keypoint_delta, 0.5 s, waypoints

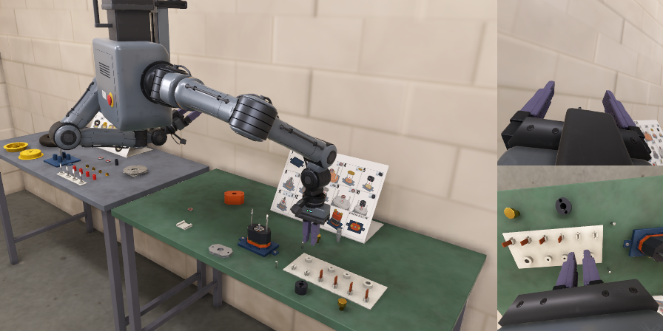R 205 662 1132, -1 100 1, -84 -1 54, 15. L -223 394 1771, 73 -51 45, 52 0 -85, 94. Base. Camera 1640, 1 35 94, 100 -2 0

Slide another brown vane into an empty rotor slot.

R539555466499501495504501501 L500500500 B500500500
